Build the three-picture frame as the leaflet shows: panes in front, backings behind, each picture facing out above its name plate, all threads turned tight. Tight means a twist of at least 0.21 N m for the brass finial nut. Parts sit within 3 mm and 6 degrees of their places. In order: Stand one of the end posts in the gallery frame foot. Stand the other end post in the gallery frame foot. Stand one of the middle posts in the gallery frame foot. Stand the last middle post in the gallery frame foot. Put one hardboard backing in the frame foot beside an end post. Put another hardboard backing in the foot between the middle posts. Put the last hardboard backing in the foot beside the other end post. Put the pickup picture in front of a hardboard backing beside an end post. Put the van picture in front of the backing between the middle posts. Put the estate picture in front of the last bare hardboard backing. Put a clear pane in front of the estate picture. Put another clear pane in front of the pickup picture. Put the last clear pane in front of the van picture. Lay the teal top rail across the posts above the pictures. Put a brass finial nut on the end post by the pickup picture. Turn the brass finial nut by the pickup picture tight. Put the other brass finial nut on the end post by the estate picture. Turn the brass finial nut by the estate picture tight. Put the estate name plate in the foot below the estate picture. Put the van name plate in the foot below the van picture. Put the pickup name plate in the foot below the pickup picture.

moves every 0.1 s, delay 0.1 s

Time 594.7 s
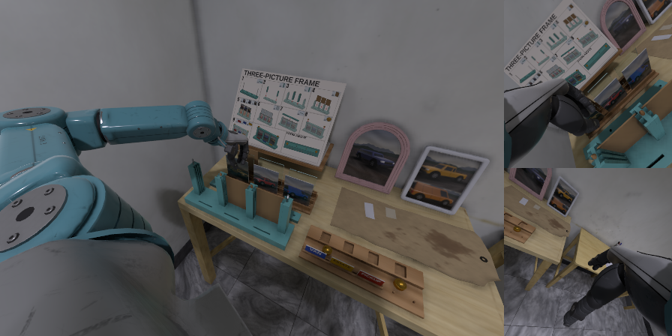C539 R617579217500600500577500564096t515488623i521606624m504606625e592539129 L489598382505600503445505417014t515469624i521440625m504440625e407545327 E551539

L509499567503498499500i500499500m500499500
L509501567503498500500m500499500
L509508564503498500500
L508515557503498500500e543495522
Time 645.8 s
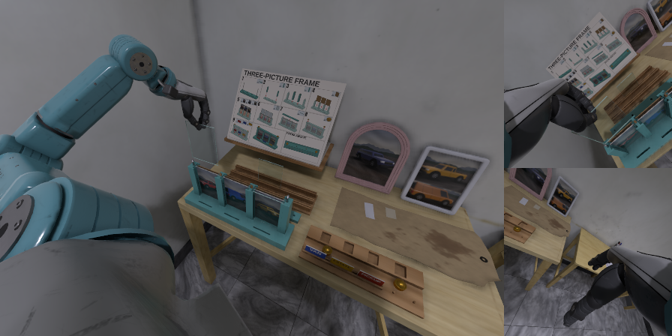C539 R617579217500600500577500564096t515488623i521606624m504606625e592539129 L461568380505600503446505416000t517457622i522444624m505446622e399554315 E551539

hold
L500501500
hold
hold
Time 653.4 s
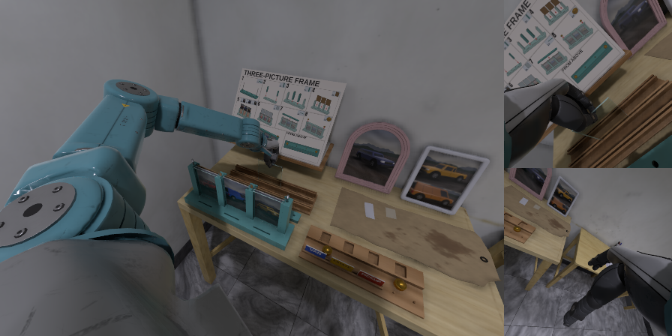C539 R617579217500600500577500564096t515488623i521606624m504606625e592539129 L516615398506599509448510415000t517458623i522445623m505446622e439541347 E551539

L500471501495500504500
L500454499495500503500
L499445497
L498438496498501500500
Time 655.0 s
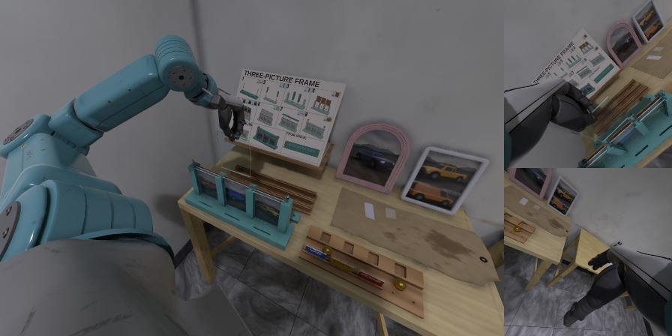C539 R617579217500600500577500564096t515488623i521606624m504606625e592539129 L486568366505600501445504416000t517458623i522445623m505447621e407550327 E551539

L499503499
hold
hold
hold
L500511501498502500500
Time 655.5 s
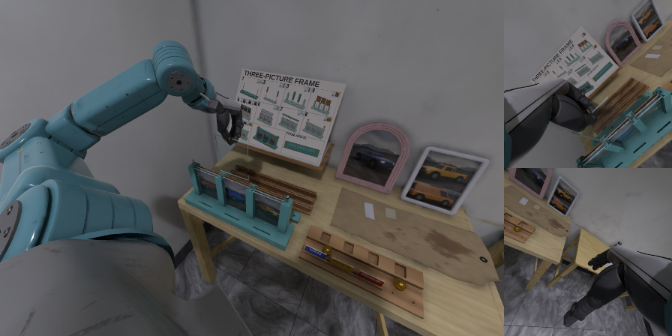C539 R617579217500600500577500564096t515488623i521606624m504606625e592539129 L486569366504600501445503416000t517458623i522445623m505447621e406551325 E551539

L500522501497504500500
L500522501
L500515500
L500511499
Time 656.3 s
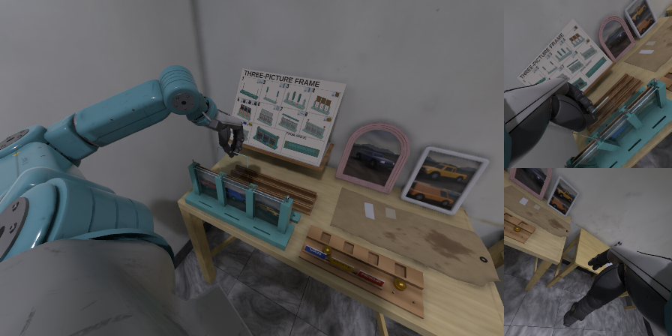C540 R617579217500600500577500564096t515488623i521606624m504606625e592539129 L486580366504600498442501418000t517458623i522445623m505447621e404553322 E551539

hold
hold
L500514500e499506497
L500531500
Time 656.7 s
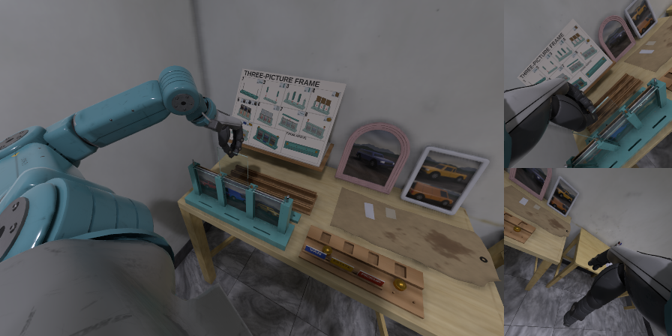C539 R617579217500600500577500564096t515488623i521606624m504606625e592539129 L485580366504600498442501418000t517458623i522445623m505447621e404553322 E551539

L500544500
L500548500
L500543500500500501500e499504497
L500533499
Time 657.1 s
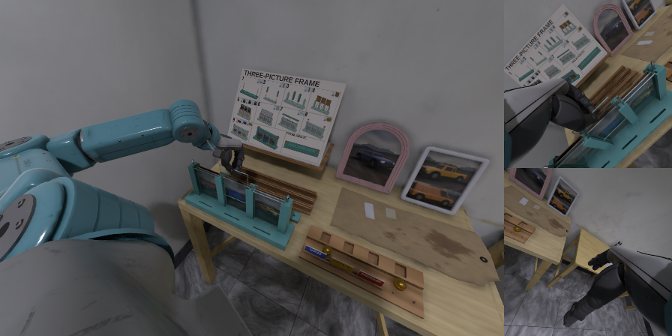C539 R617579217500600500577500564096t515488623i521606624m504606625e592539129 L485598366504600498442500418000t517458623i522445623m505447621e402555319 E551539

L500522500500500500500
L499515500
L500508500
hold
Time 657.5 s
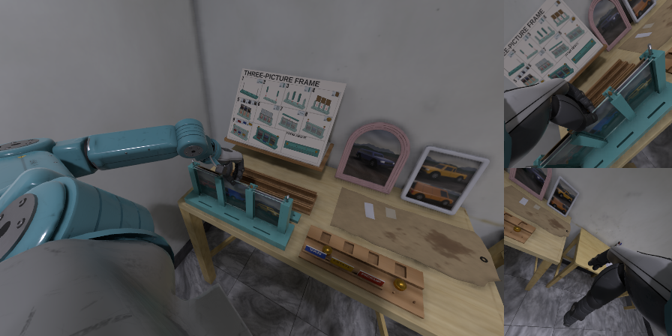C539 R617579217500600500577500564096t515488623i521606624m504606625e592539129 L485607366503600498442500418000t517458623i522445623m505447621e402556319 E551539

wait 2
Lt499506500i500496500m500495501
Lt500505500i499496500m500495500
Lt501505500i499496500
Lt500507500i499496500m500495501
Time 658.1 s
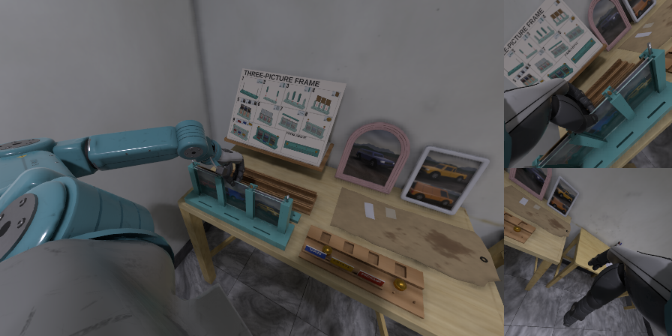C539 R617579217500600500577500564096t515488623i521606624m504606625e592539129 L485607366503600498442500418003t517461622i522443623m505444622e402555319 E551539

Lt498508501i501496500
Lt497509500i501498499m500498501
Lt498505501i501500500
Lt499504500m500501501
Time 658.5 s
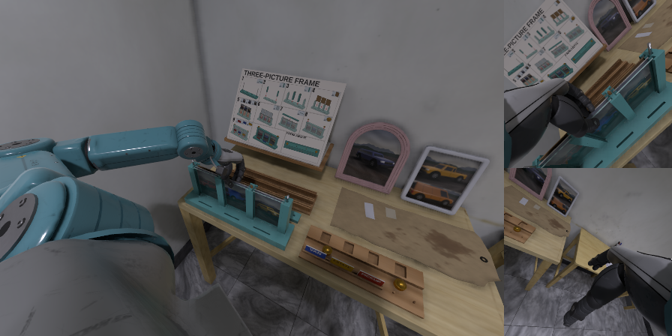C539 R617579217500600500577500564096t515488623i521606624m504606625e592539129 L485607366503600498442500418015t516469623i522439623m505439622e402555319 E551539

Lt499504501i499504500m500502501
Lt499504501i499504500
Lm499504501
Lm499504500
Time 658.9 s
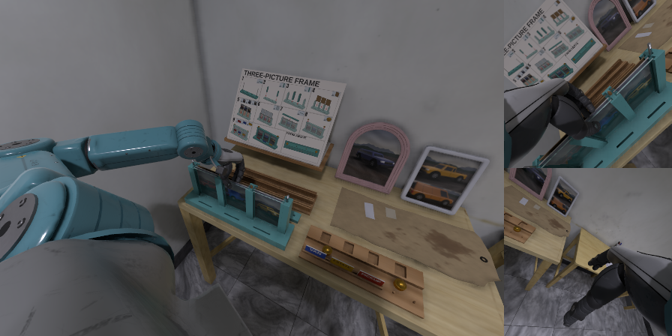C539 R617579217500600500577500564096t515488623i521606624m504606625e592539129 L485607366504600498442500418018t515474624i521442623m505441623e402555319 E551539

Li500500501m499503501
Li500499501m499499502
Lm500495503
L500498500t501498500i500490501m500486501
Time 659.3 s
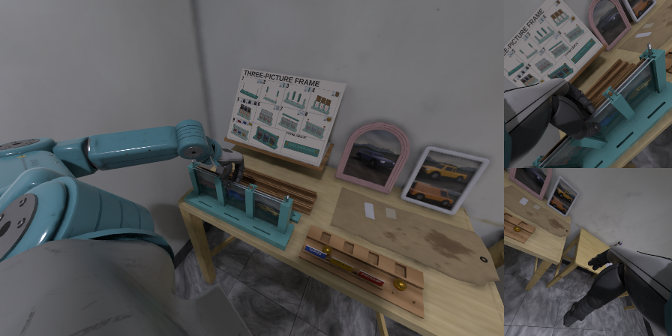C539 R617579217500600500577500564096t515488623i521606624m504606625e592539129 L485607366504600498442500418017t514476624i521442624m504445624e402555319 E551539

L502488503t501503500i500485501m500479501
L508479508t501509500i500481501m501474499
L521478521500498500500t500515500i500481501m501481500
L534484534501496501500m500490500
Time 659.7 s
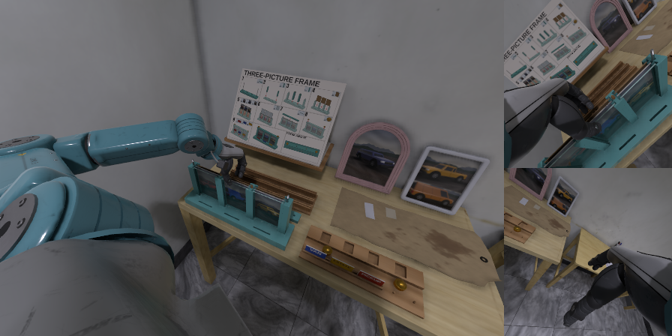C539 R617579217500600500577500564096t515488623i521606624m504606625e592539129 L487602367503600498442500418037t515478624i521428625m504425625e403554321 E551539

L542492542501495502500i500493500
L544499544501495502500
Re500500501 L543506543502494502500m500501500e556474534
L539516539502495501500e555485527
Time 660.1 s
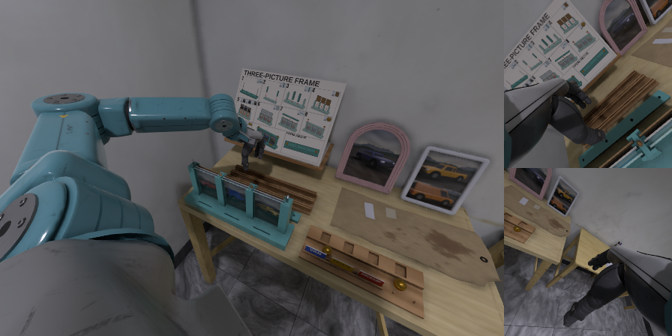C540 R617579217500600500577500564096t515488623i521606624m504606625e592539129 L502598383501600498448499415060t515490624i521416626m504415625e420540338 E551539

L529536527501497500500
L516550516
L505557507
L500555502
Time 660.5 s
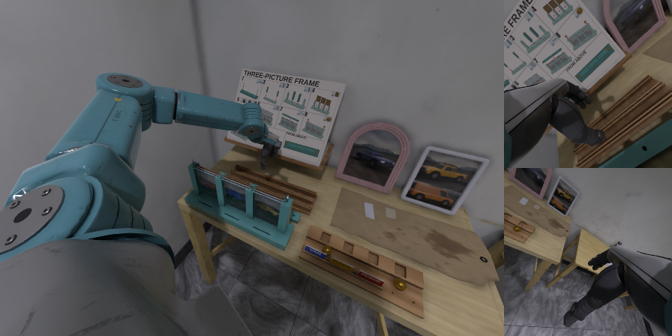C540 R617579217500600500577500564096t515488623i521606624m504606625e592539129 L515611395500600499452499412060t515491624i521415625m504416625e439538347 E551539

L498544500
L498531499
L499516500
hold
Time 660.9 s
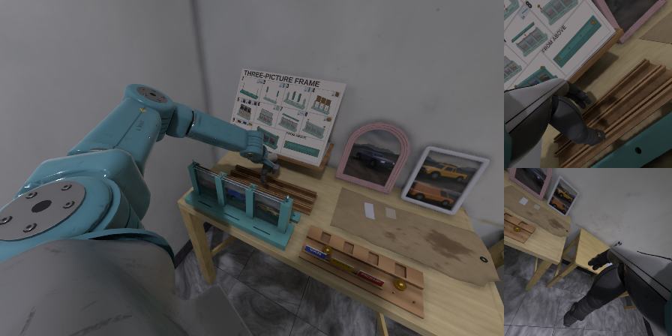C540 R617579217500600500577500564096t515488623i521606624m504606625e592539129 L515629396500600499452500412060t515491624i521415625m504416625e445544349 E551539

hold
L500501499
L499508500
L499515500
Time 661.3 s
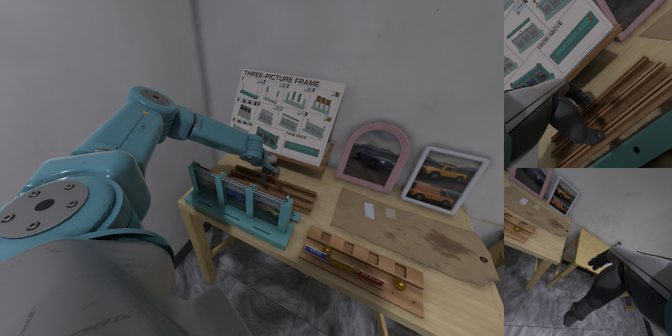C539 R617579217500600500577500564096t515488623i521606624m504606625e592539129 L515631396500600500452500412060t515491624i521415625m504416625e446545349 E551539

L499518500
L500518500
L501518501
L501516504
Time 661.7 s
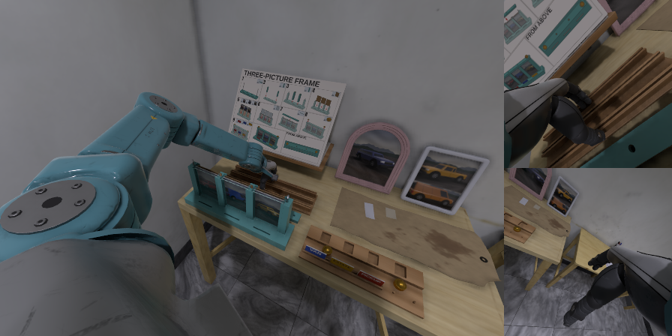C539 R617579217500600500577500564096t515488623i521606624m504606625e592539129 L515639396500600500452500412060t515491624i521415625m504416625e448548349 E551539

L504511509
L507505513
L508502515
L509502516500500501500m500497501
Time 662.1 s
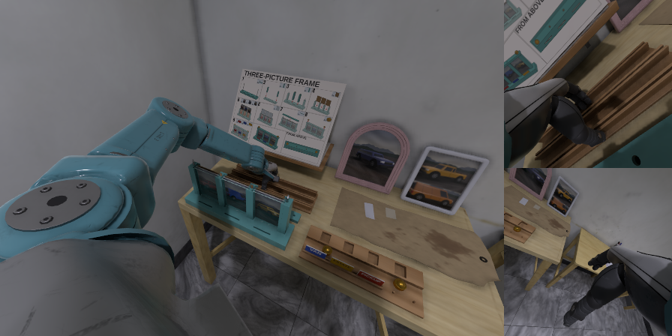C539 R617579217500600500577500564096t515488623i521606624m504606625e592539129 L517642400500600500452500412060t515492624i521415625m504418625e453551350 E551539

L508502515t501499500
L506502512t501498500m500496501
hold
Lm500496501
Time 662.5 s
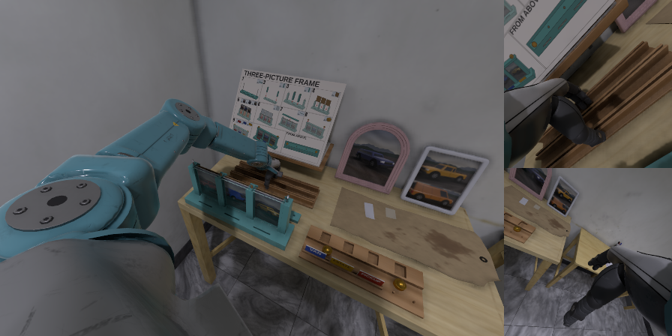C539 R617579217500600500577500564096t515488623i521606624m504606625e592539129 L520642405500600500452500412060t515492624i521415625m504417625e459552350 E551539

L500502501
Lm500496501
Lm500496500
Lt500498500
L499497500
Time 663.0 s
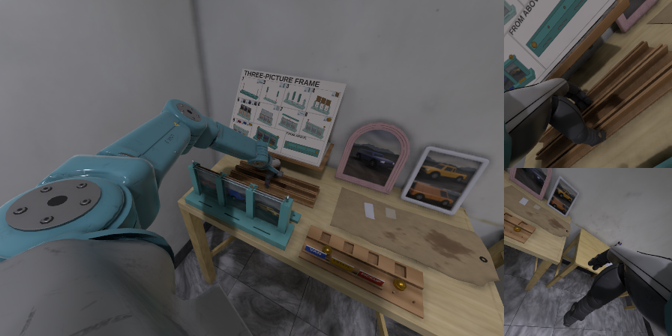C539 R617579217500600500577500564096t515488623i521606624m504606625e592539129 L520642405500600501452500412060t515491624i521415625m504416625e460552350 E551539

L499485500m500496500
L496474497498500501500
L488471488495500502500t500500501m500501500
L477478480492501504500t500501500m500503500
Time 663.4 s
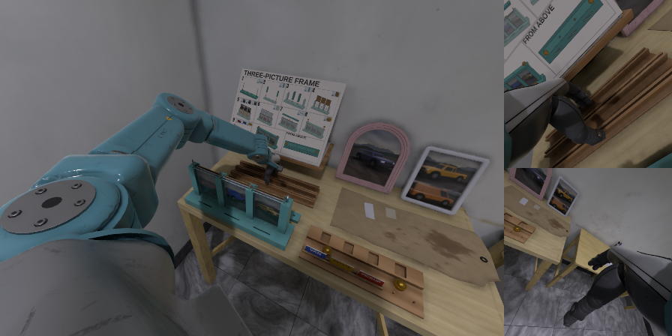C540 R617579217500600500577500564096t515488623i521606624m504606625e592539129 L518635404499600499452498412060t515490624i521415625m504413625e457549350 E551539

L468489472489501506500
L467501471488501506500
L475512477491501505500
L485518486494501504500
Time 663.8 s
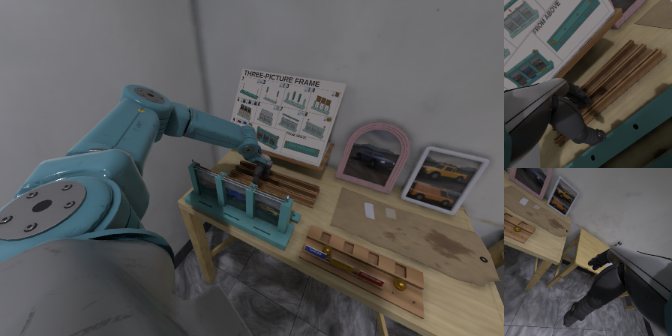C539 R617579217500600500577500564096t515488623i521606624m504606625e592539129 L506632393492599485452483414060t515491624i521415625m504415625e444544348 E551539

L493518494497500502500
L498513499
L500507500
hold
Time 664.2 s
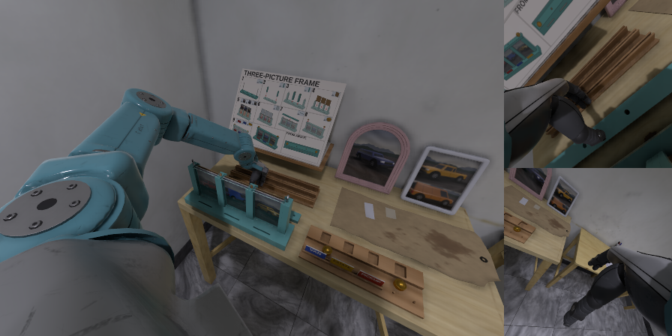C540 R617579217500600500577500564096t515488623i521606624m504606625e592539129 L503638391489598482452479415060t515491624i521415625m504415625e444546348 E551539

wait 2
Lt499506501i500507500m500506500
Lt499502501i502504501m499504501
Lt499502501i502509499m499508498
Lt499504500i501509499m500508498
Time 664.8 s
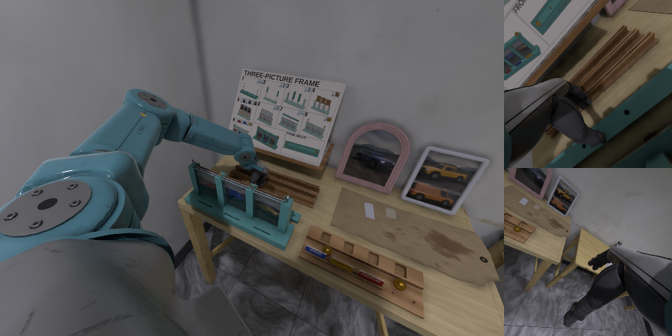C539 R617579217500600500577500564096t515488623i521606624m504606625e592539129 L503638391489598482452479415060t515494625i522420626m504419626e444546348 E551539

Lt499505500i500509499m500508498
Lt499505500i500507499m500506499
Lt499505500i500507499m500506499
Lt499505500i499506499m500506499
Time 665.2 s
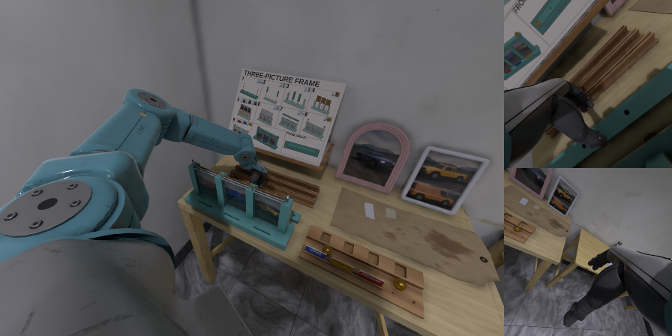C539 R617579217500600500577500564096t515488623i521606624m504606625e592539129 L503638391489598482452479415054t514498625i523429625m503428624e444546348 E551539

Lt499506499i499506499m500506499
Lt499508498i499506499m500506499
Lt499507498i500506499m500506499
Li500505499m501506499
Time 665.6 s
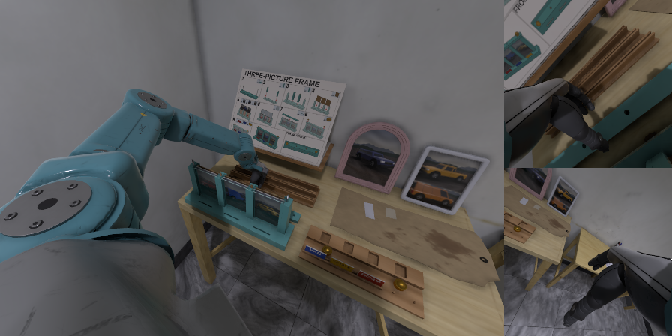C539 R617579217500600500577500564096t515488623i521606624m504606625e592539129 L503638391489598482452479415054t513505625i522437623m503435622e444546348 E551539

Li500505499m501506499
L499506500i499511497m501511497
L499515500i499511497m500511496
L499521500i499511497m500511496
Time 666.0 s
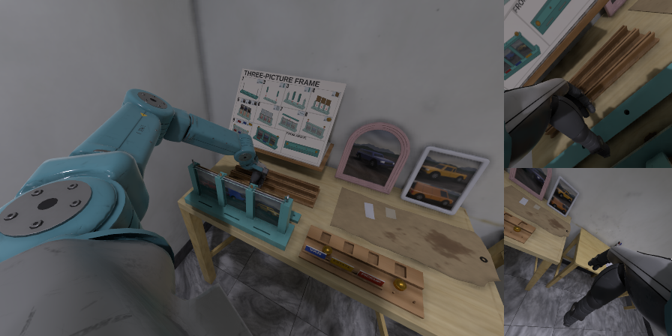C539 R617579217500600500577500564096t515488623i521606624m504606625e592539129 L503639391489598482452479415051t512510623i522445622m504444621e444546348 E551539

L500519501i499507497m500507497
L500512501
L500505500
hold
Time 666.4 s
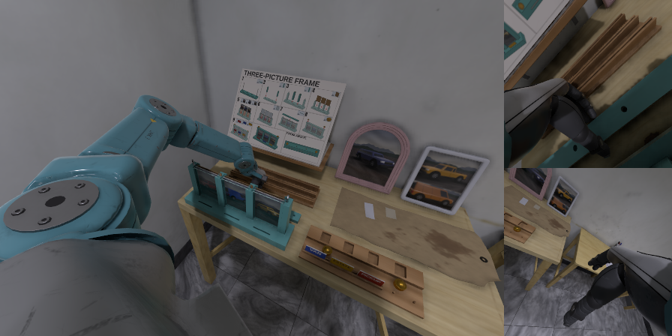C540 R617579217500600500577500564096t515488623i521606624m504606625e592539129 L503646391489598481452478415040t512510623i520456618m504455617e447549348 E551539

hold
L500501500
L500503500
L500505500
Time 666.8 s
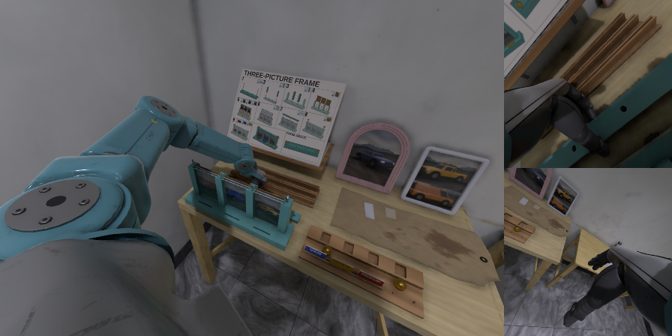C539 R617579217500600500577500564096t515488623i521606624m504606625e592539129 L503647391489598482452479415039t512510623i520456618m504455616e448550348 E551539

L500505500
L500505500
L500505500
L499504500
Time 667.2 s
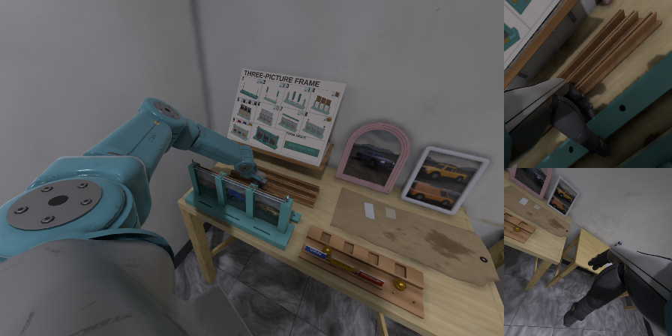C539 R617579217500600500577500564096t515488623i521606624m504606625e592539129 L503649391490598482452479415039t512510623i520457617m505455616e449551349 E551539

L499500500i500499502m501500500
Li500498503
hold
Li501496503
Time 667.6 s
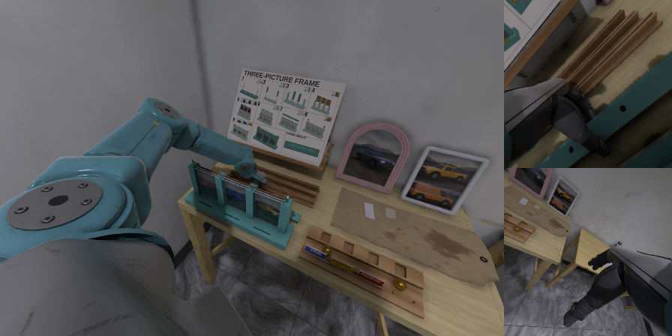C539 R617579217500600500577500564096t515488623i521606624m504606625e592539129 L503649391490598482452479415038t512510623i520458618m505456616e449551349 E551539

Li501495502
hold
Lt502488501m499502498
Lt503479503i500497502
Lt504472502i500502497
L500501500t504468500m501502498
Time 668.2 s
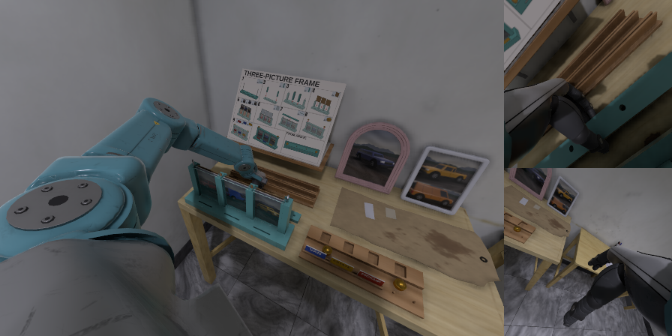C539 R617579217500600500577500564096t515488623i521606624m504606625e592539129 L503649391489598482452479415033t513504624i520457618m504456615e448551349 E551539

Lt504466499m501504496
Li499507494m501508494
Li498512492m499511492
Li499513491m500511492
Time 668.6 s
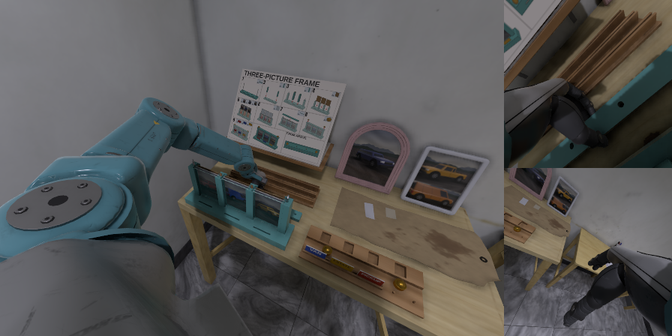C539 R617579217500600500577500564096t515488623i521606624m504606625e592539129 L503648391489598482452479415031t515499625i521453618m505452616e448551349 E551539

hold
hold
L500488500
L500473500
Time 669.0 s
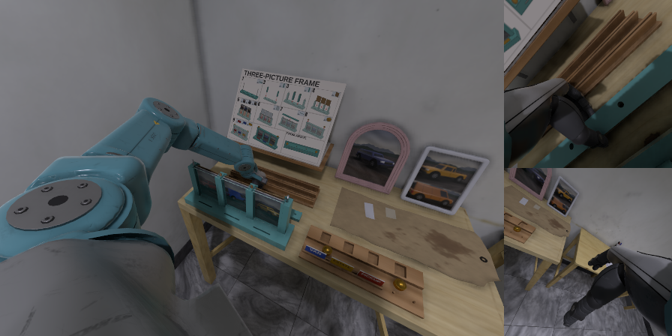C539 R617579217500600500577500564096t515488623i521606624m504606625e592539129 L503648391489598481452479415031t515500625i520454617m505453616e448551349 E551539

L500457501
L500449500499501500500
L500445500
L500444499499501500500
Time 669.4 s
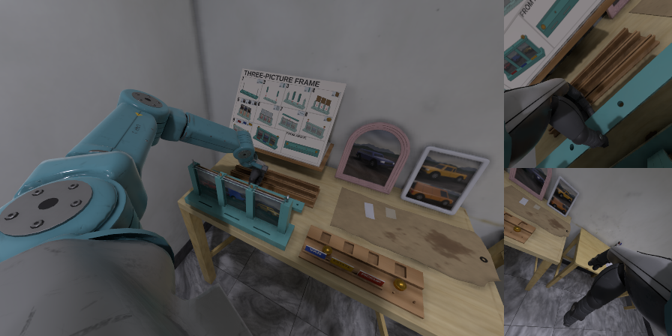C539 R617579217500600500577500564096t515488623i521606624m504606625e592539129 L503633391490598482452479415031t515499625i520454617m505453616e441545347 E551539

L500444500500502499500
L500444499e487486496
L499445498499501500500
L495449493499501500500
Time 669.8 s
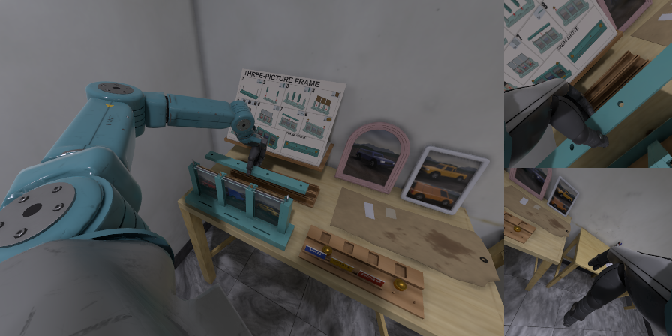C540 R617579217500600500577500564096t515488623i521606624m504606625e592539129 L503610391490598482450479416031t515499625i520454617m505453616e433539345 E551539

L484466480499502500500
L474485467
L472499464
L476505468499501500500
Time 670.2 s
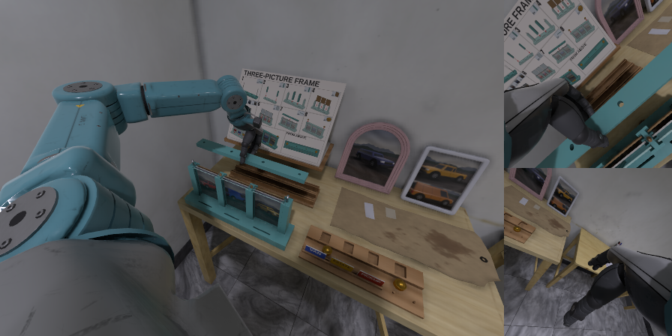C540 R617579217500600500577500564096t515488623i521606624m504606625e592539129 L497595383490598482448479417031t515499625i520454617m505453616e423539340 E551539

L484510479499501500500
L492512489
L497508496
hold
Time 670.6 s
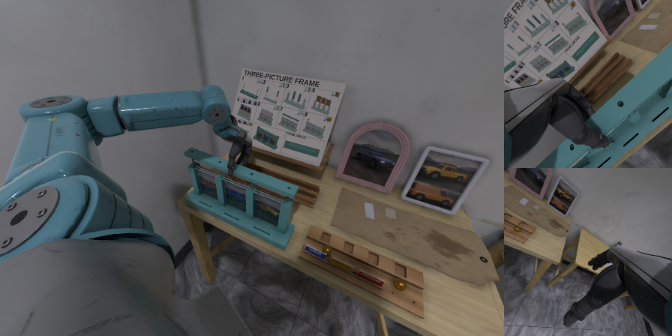C539 R617579217500600500577500564096t515488623i521606624m504606625e592539129 L490598373490598482447479418031t515499625i520454617m505453616e414543334 E551539

L500500500
hold
hold
L500503500499498501500
L500505500499497502500
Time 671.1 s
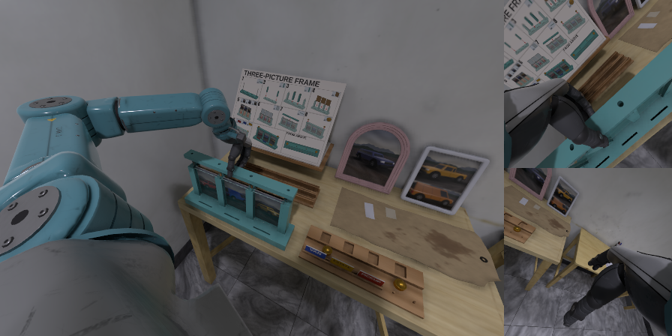C540 R617579217500600500577500564096t515488623i521606624m504606625e592539129 L489599373490598481447479418031t515499625i520454617m505453616e414543334 E551539

L501504501
hold
L500500500
hold
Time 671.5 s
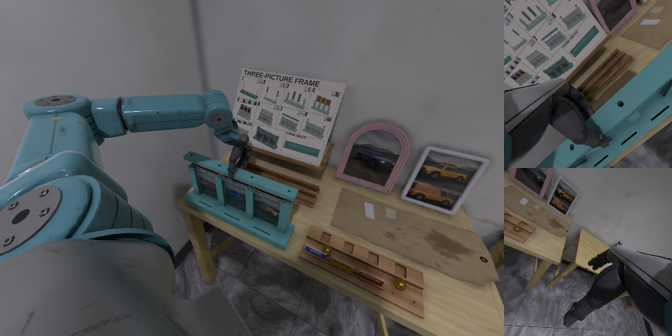C540 R617579217500600500577500564096t515488623i521606624m504606625e592539129 L490601373489597480450477417031t515499625i520454617m505453616e415542335 E551539

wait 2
L500501500
L500502500
L500504500
L500505500
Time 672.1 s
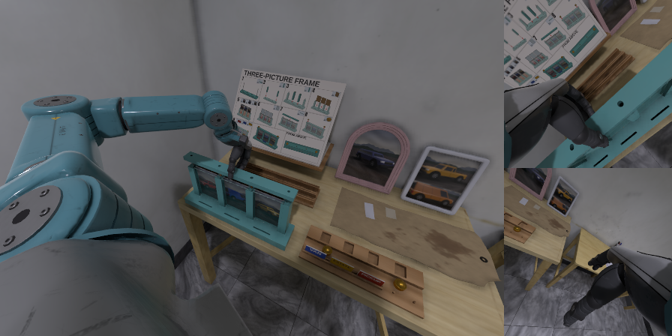C540 R617579217500600500577500564096t515488623i521606624m504606625e592539129 L489601373489597480450477417031t515499625i520454617m505453616e415542334 E551539

L500506499
L500505499
L500505500
L500506500
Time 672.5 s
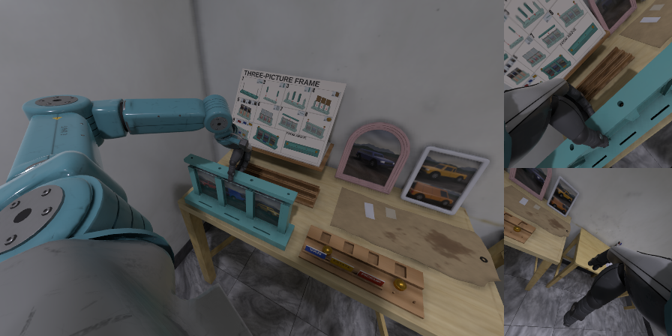C540 R617579217500600500577500564096t515488623i521606624m504606625e592539129 L489604373489597480450477417031t515499625i520454617m505453616e415542335 E551539

L500506500
L500506500
L500505500
L500505500
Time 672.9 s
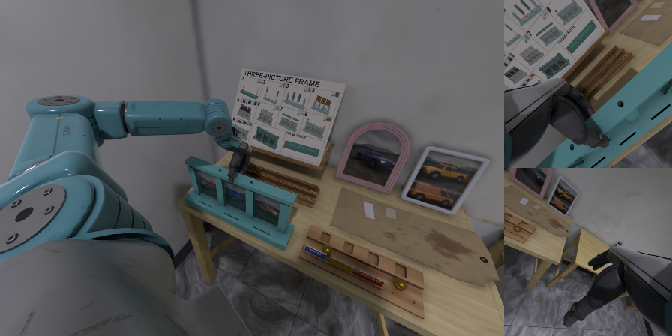C540 R617579217500600500577500564096t515488623i521606624m504606625e592539129 L489606373489597480450477417031t515499625i520454617m505453616e415542335 E551539

L500505500
L500504500
hold
L500500500
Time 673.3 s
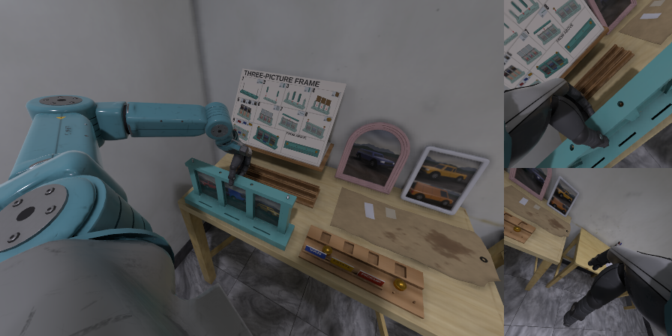C539 R617579217500600500577500564096t515488623i521606624m504606625e592539129 L490608373489597480450477417031t515500625i520454617m505453615e416543335 E551539

hold
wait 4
Lt499487501i500499502m500495505
Lt496510499i499487505m500487507
Lt495512498i498486505m500486508
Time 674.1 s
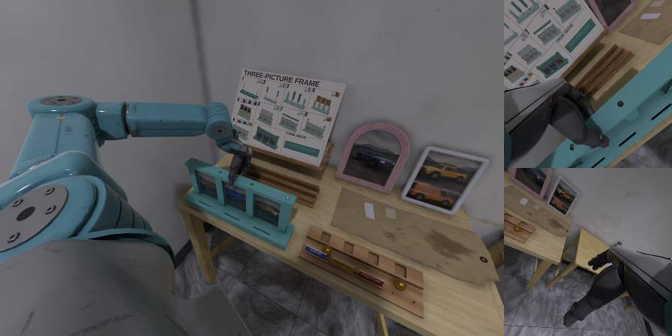C539 R617579217500600500577500564096t515488623i521606624m504606625e592539129 L490608373489597480450477417032t515499625i520452619m505452618e416543335 E551539

Lt495514497i497488503m500487505
L500500500501500500500t496517493i499486503m500489503
Lt498511495i502493502m499495501
L500500500t499506498i503497503
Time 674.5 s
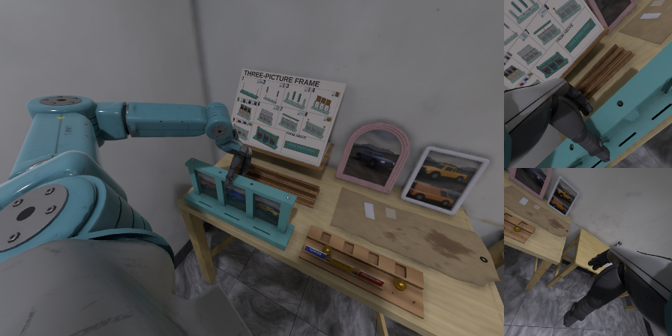C539 R617579217500600500577500564096t515488623i521606624m504606625e592539129 L490608373489597481450478416067t509517621i518435623m505435625e416543335 E551539

Lt500499500i503501501m500501500
hold
Lt500498501i501501500
hold
